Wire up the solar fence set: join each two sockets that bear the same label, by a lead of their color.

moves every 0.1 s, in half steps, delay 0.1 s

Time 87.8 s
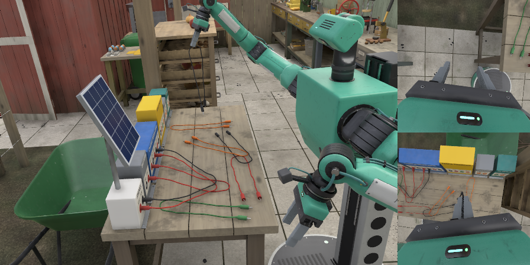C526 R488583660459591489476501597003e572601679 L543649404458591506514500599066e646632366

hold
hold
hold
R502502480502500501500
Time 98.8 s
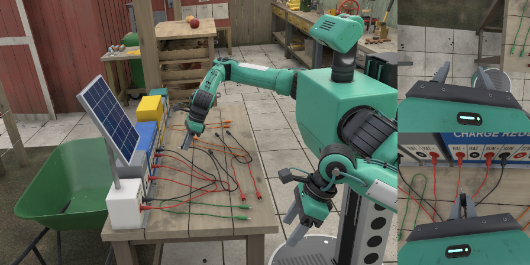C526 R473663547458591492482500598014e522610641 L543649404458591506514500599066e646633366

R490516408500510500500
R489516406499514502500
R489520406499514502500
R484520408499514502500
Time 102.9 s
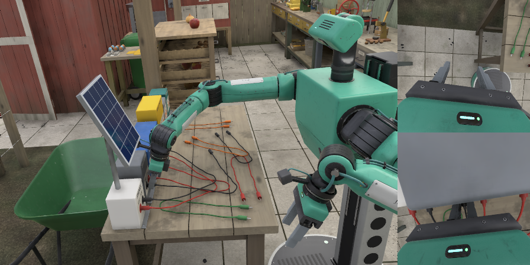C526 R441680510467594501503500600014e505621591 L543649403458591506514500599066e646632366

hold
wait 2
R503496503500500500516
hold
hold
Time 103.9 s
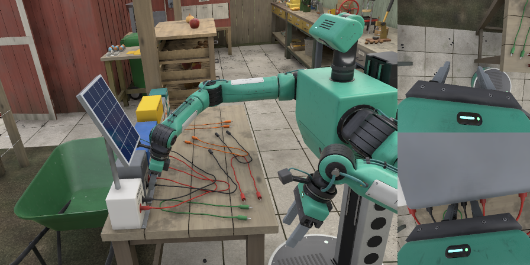C526 R441680510467594501503500600030e505621591 L543649404458591506514500599066e646632366

R546464534499506502500
R560468560499514502536
R564478574500524500500e512486573
R562488575499532502500e512486561
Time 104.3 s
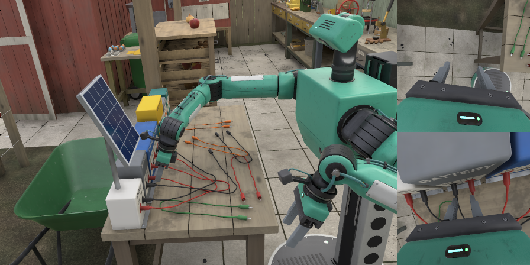C526 R450674517466594503508500600030e506617600 L543649404458591506514500599066e646632366

R557496571501538503500
R555500571501540503500
R552498572501542503500
R554500573501542503500
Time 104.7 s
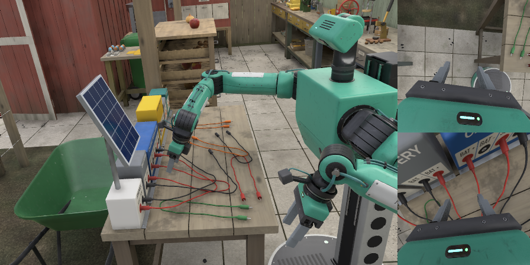C526 R462672531466593512533500594066e509615614 L543649404458591506514500599066e646633366

R554500573502540501500e517496545
R555498571502540501500
R555498571502540501500
R555498571503540503500
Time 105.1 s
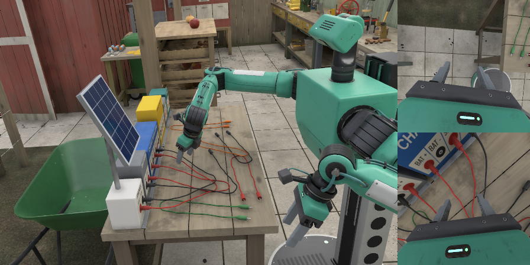C526 R473672546470593522560500580066e513615624 L543649404458591506514500599066e646633366

R555498571504540501500
R555498571502542501500e522496541
R555498571502540501500e525480544
R555498571504540501500e527474545
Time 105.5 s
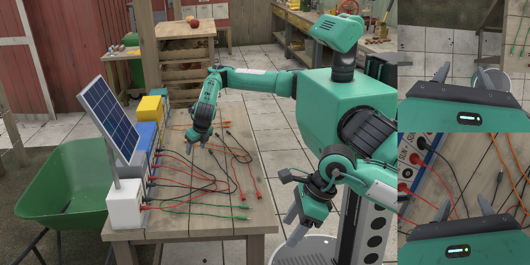C526 R483672559475592531578500562066e517615634 L543649404458591506514500599066e646633366

R558502572504540501500e531486548
R560506574502538501500e536478545
R551510569502528501500e537482548
R539518561503516499500e534496543
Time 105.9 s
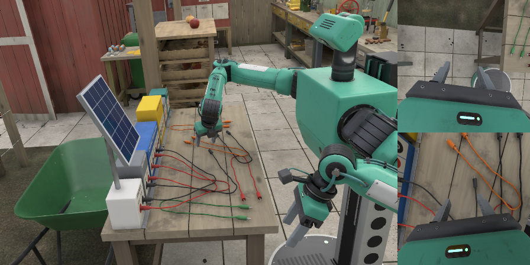C526 R496673576486591539594500534066e524610645 L543649404458591506514500599066e646632366

R522520541e524508531
R508518521500502500500
R502510507
R501504503
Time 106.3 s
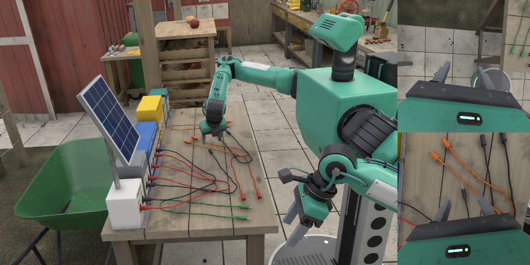C526 R501676585489591541596500527066e530611651 L543649404458591506514500599066e646632366

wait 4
R500498500
hold
hold
hold
R501518503500498500460
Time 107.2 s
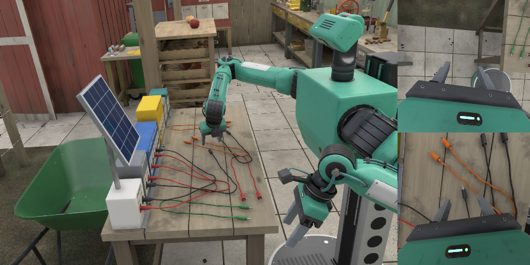C526 R501677586489590541596500526066e530611651 L543649404458591506514500599066e646632366

R500540506500494500500
R498558512498494499500
R497562516498494499500
R499550516
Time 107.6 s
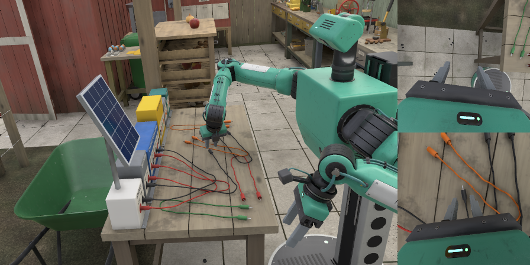C526 R501685587488591540596500529025e530615652 L543649404458591506514500599066e646632366

R499532515e504508506
R499514508
hold
hold
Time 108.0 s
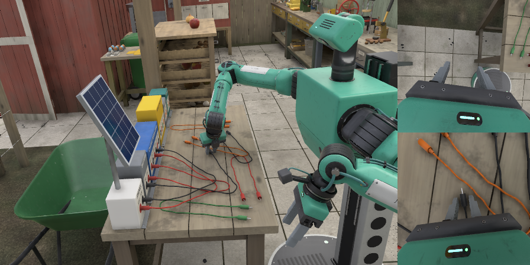C526 R500693589487591540595499531025e531618653 L543649404458591506514500599066e646632366

R502500501500500500474
hold
hold
R501500503
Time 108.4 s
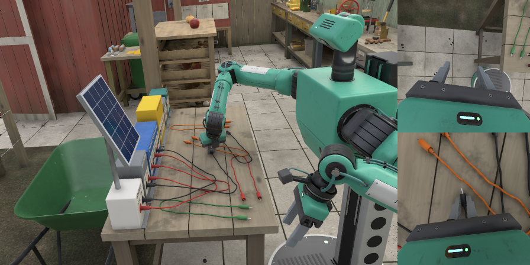C526 R500693589487591540595500531013e531618653 L543649404458591506514500599066e646632366

R501498503
R501480503
R501456503499498502500
R500436500499488502500
R496426494500478500500
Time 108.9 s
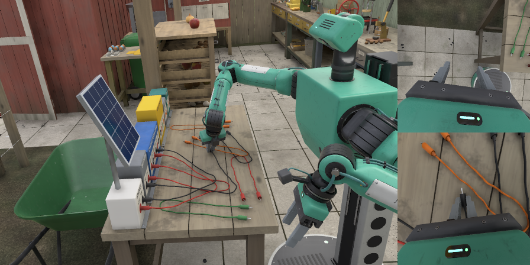C526 R500690589487591540595500531013e532616654 L543649404458591506514500599066e646632366

R485430487501470498500e501464496
R478442478500464500500e497464491
R467460466500462500500e488476485
R461474458500462500500
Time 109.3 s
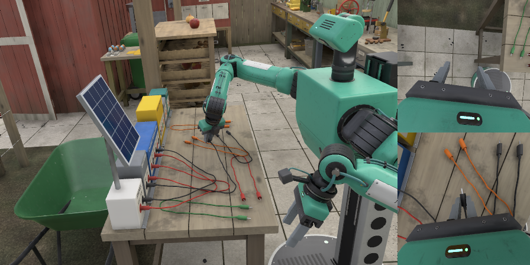C526 R498676587480591537588500547013e533609654 L543649404458591506514500599066e646633366

R456488454500462500500
R457496452499462502500
R457498452499460502500
R457498452500460500500
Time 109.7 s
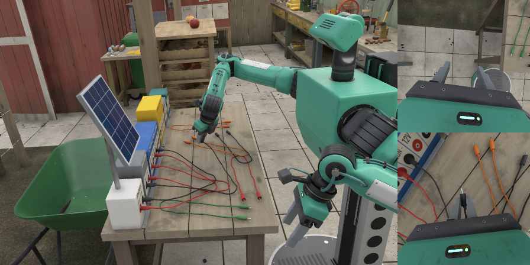C526 R488671576470591529569500573013e528607649 L543649404458591506514500599066e646632366

R457498452500462500500
R457500452499462502500e480492470
R454502453497462501500e484496478
R454504455498460499500
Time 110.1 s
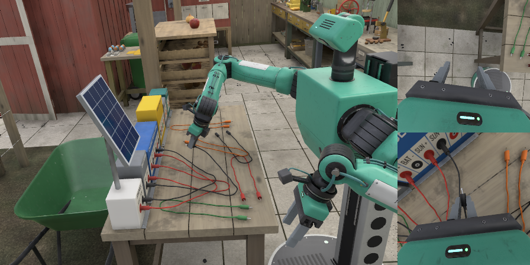C526 R478671566463591520545499589013e524606643 L543649404458591506514500599066e646632366

R452508459500460500500
R451514465500462500500
R446524478500464500500
R442532489499470502500
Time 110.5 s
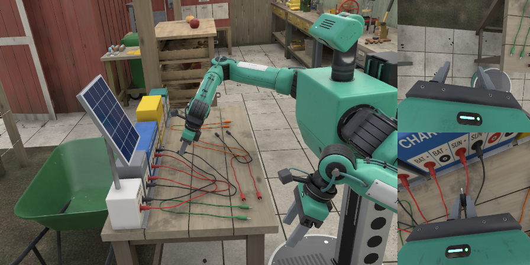C526 R467673557459591508518499598013e521608639 L543649404458591506514500599066e646632366

R442530498497482501500e491516489
R447520501497492501500e490506484
R461508502e490506484
R478502503
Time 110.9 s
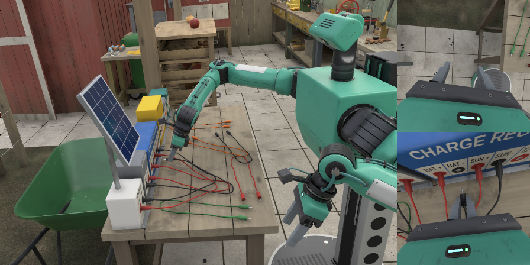C526 R455679555458591501503500600013e519611636 L543649404458591506514500599066e646632366

R491496503
R499498504500500500500
hold
hold
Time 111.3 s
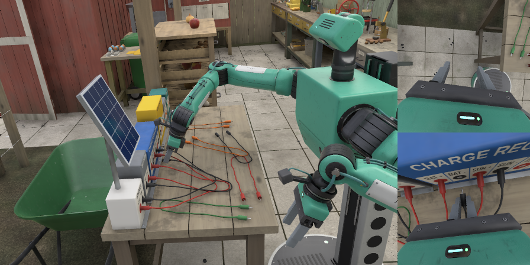C526 R451680555458591501502500600013e518612635 L543649404458591506514500599066e646632366

hold
R493498502
R485496501500502500500
R480496502
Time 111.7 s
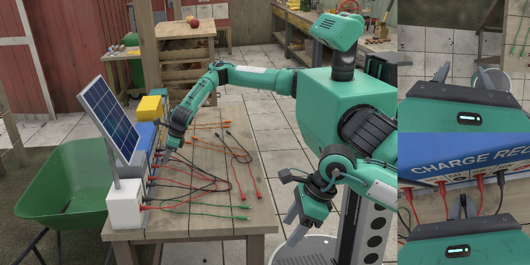C526 R450680555458591501502500600013e518612635 L543649404458591506514500599066e646632366

R480496502
R483498501
R485498501
R484498503
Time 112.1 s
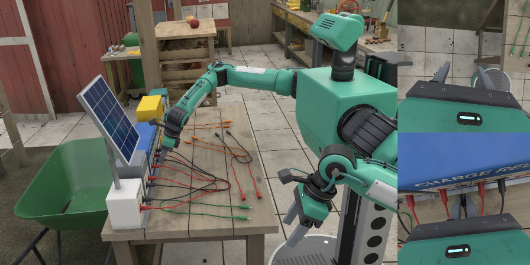C526 R446679555458591501503500600013e517612633 L543649404458591506514500599066e646632366

R484498503
R484498503
R484498503
R482498504
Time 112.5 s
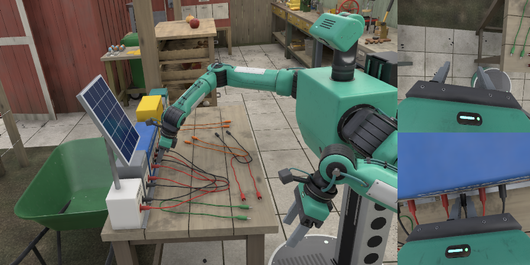C526 R443679555459591501503500600013e516613631 L543649404458591506514500599066e646632366

R478498503
R480498504
R486498504501500504500
hold
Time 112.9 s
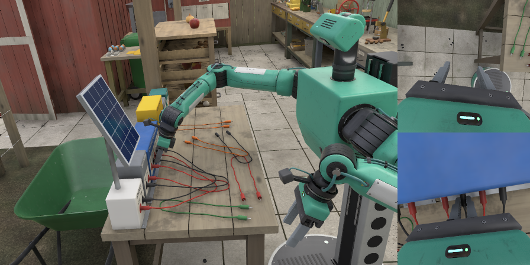C526 R442679555460592501503500600013e515613630 L543649404458591506514500599066e646632366

hold
R497498503
R507498504
R508498503
R508498503
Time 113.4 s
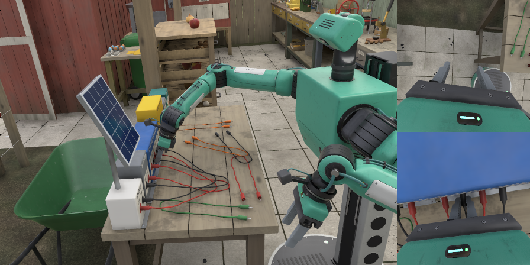C526 R442679555458591501503500600013e516613630 L543649403458591506514500599066e646632366

hold
hold
R504498501
R504498501500500500500
hold
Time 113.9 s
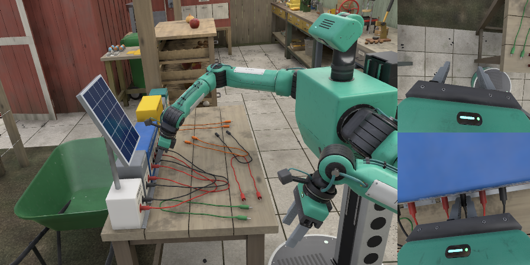C526 R442679555458591501503500600013e516613631 L543649404458591506514500599066e646632366

hold
R501498503
hold
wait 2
R501498503500500500517
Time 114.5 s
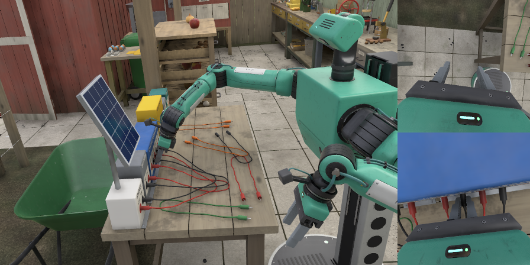C526 R442679555458591501503500600013e516613631 L543649404458591506514500599066e646632366

hold
hold
hold
R504498501
R511488504
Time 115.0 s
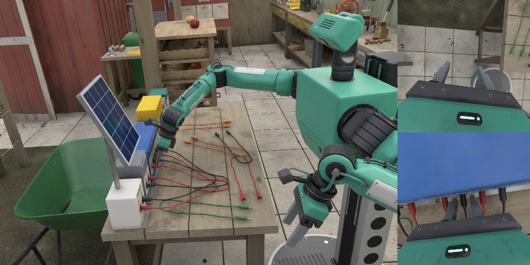C526 R442679555458591501503500600030e516613631 L543649404458591506514500599066e646632366

R525472508
R541462522500496500500
R554464541500488500536
R554476547498476499500
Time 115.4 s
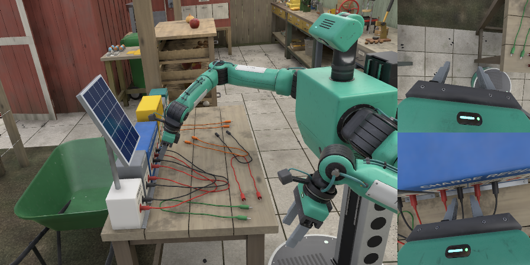C526 R448674558458591501500500600030e518611635 L543649403458591506514500599066e646632366

R545488542498466499500
R535494535500462500500e541496554
R530496529501462498500
R529496526501460498500
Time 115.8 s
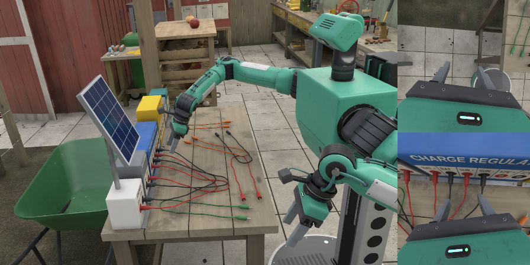C526 R456671566459591490476500597066e528610649 L543649404458591506514500599066e646632366

R528498524500460500500
R527498526500460500500
R529498526500460500500
R529498526500462500500
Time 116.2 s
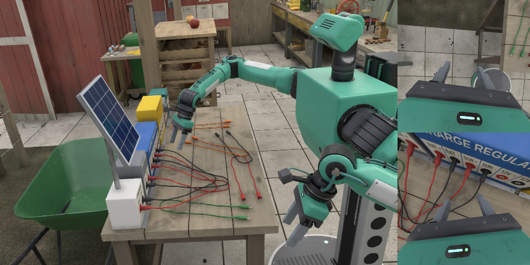C526 R462671571464591478448500586066e535611657 L543649404458591506514500599066e646632366

R529498526500462500500
R527498526500460500500
R529498526500460500500e529502522
R529498526501460498500e525498519
